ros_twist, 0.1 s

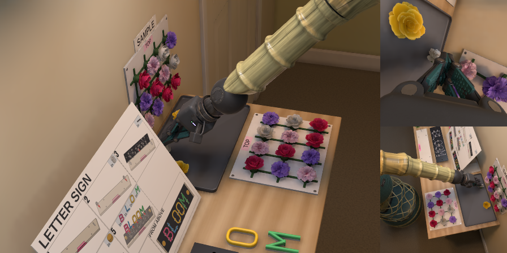R 884 96 76, 68 24 -69, 65 23 73, 0. Base. Camera 110 869 963, 52 -58 -62, -77 -64 -5

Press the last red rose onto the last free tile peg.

twist: {linear: {x: -0.008, y: 0.090, z: -0.008}, angular: {x: 0.48, y: 0.14, z: 0.24}}
gripper: {position: 0.000}
cmd_vel: {linear: {x: 0.000, y: 0.000}, angular: {z: 0.00}}
